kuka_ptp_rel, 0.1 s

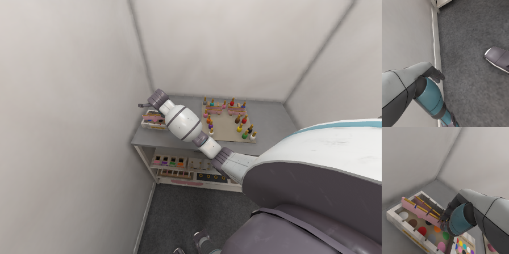R joints 35 15 -19 100 -6 -92 46, 741 -216 949, 6 -1 -100, 87 -49 6, 0, tips 21 48 153, 30 68 155, 6 68 155. L joints -10 11 -4 49 1 -23 -5, 78 366 272, -48 25 -84, -85 9 51, 119, tips 22 14 152, 30 -130 154, 6 -130 154. Torso joints 563. Base. Head -32 49. Camera 102 -41 1541, 56 -35 -75, -52 -85 0

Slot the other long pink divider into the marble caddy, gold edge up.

R: PTP_REL {A1 -0.29, A2 -0.06, A3 -0.06, A4 -0.33, A5 -0.17, A6 0.56, A7 0.16}
